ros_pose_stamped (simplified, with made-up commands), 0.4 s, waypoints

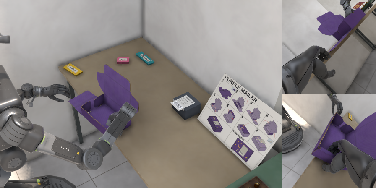R 493 -127 800, 2 -6 -100, -12 99 -6, 51, tips 15 13 124, 21 79 125, 4 81 125, -12 81 121, -28 82 109. L 374 298 757, 67 -25 -70, -57 44 -70, 46, tips 15 -16 124, 21 -77 125, 4 -78 125, -13 -78 121, -27 -80 109. Base. Camera -50 -1238 2166, 40 63 -67, 84 -54 0
right_pose: {position: {x: 0.4934, y: -0.1271, z: 0.7996}, orientation: {x: -0.060, y: 0.998, z: -0.032, w: 0.006}}
right_gripper: {position: 0.0515}
right_thumb: {thumb_x: 0.0152, thumb_y: 0.0134, thumb_z: 0.1245}
right_index: {index_x: 0.0210, index_y: 0.0791, index_z: 0.1254}
right_middle: {middle_x: 0.0041, middle_y: 0.0806, middle_z: 0.1253}
right_ring: {ring_x: -0.0124, ring_y: 0.0806, ring_z: 0.1214}
right_little: {little_x: -0.0278, little_y: 0.0823, little_z: 0.1095}
left_pose: {position: {x: 0.3736, y: 0.2975, z: 0.7570}, orientation: {x: -0.441, y: 0.810, z: -0.294, w: 0.251}}
left_gripper: {position: 0.0465}
left_thumb: {thumb_x: 0.0151, thumb_y: -0.0159, thumb_z: 0.1241}
left_index: {index_x: 0.0209, index_y: -0.0771, index_z: 0.1249}
left_middle: {middle_x: 0.0038, middle_y: -0.0775, middle_z: 0.1249}
left_ring: {ring_x: -0.0125, ring_y: -0.0779, ring_z: 0.1214}
left_little: {little_x: -0.0272, little_y: -0.0802, little_z: 0.1091}
base: {forward: 0.0000, left: 0.0000, turn_left: 0.000}

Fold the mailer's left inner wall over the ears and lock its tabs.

right_pose: {position: {x: 0.4915, y: -0.1281, z: 0.7900}, orientation: {x: -0.060, y: 0.997, z: -0.042, w: 0.003}}
right_gripper: {position: 0.0560}
right_thumb: {thumb_x: 0.0150, thumb_y: 0.0137, thumb_z: 0.1242}
right_index: {index_x: 0.0209, index_y: 0.0858, index_z: 0.1262}
right_middle: {middle_x: 0.0040, middle_y: 0.0828, middle_z: 0.1258}
right_ring: {ring_x: -0.0123, ring_y: 0.0808, ring_z: 0.1214}
right_little: {little_x: -0.0278, little_y: 0.0820, little_z: 0.1094}
left_pose: {position: {x: 0.3766, y: 0.2725, z: 0.7385}, orientation: {x: -0.440, y: 0.805, z: -0.307, w: 0.254}}
left_gripper: {position: 0.0466}
left_thumb: {thumb_x: 0.0152, thumb_y: -0.0157, thumb_z: 0.1241}
left_index: {index_x: 0.0209, index_y: -0.0772, index_z: 0.1249}
left_middle: {middle_x: 0.0038, middle_y: -0.0776, middle_z: 0.1249}
left_ring: {ring_x: -0.0126, ring_y: -0.0777, ring_z: 0.1213}
left_little: {little_x: -0.0273, little_y: -0.0797, little_z: 0.1090}
